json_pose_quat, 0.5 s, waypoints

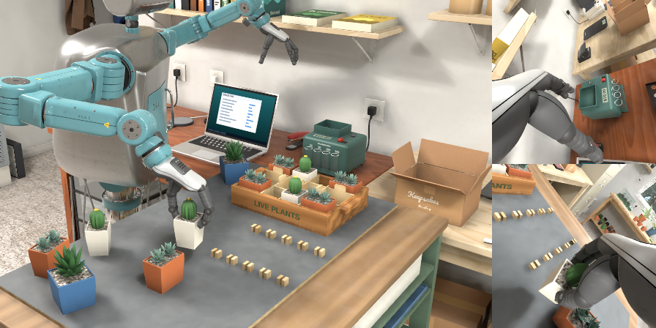R 357 -576 127, 0 0 -100, 97 -22 0, 45, tips 16 16 124, 21 76 126, 4 76 126. L 468 400 265, 0 0 -100, -100 0 0, 96, tips 15 12 123, 21 -106 124, 4 -106 125. Base. Camera 611 -1666 695, -11 92 -37, 99 12 1
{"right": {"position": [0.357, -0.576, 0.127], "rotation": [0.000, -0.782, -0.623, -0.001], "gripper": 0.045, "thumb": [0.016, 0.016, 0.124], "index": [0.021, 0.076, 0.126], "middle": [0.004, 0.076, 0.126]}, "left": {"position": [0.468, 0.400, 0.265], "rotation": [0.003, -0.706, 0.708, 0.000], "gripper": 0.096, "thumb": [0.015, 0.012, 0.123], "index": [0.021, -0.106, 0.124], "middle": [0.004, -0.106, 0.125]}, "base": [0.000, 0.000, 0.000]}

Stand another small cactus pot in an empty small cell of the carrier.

{"right": {"position": [0.418, -0.494, 0.219], "rotation": [0.001, -0.690, -0.724, 0.001], "gripper": 0.031, "thumb": [0.016, 0.029, 0.123], "index": [0.021, 0.068, 0.124], "middle": [0.004, 0.071, 0.124]}, "left": {"position": [0.468, 0.400, 0.264]}}
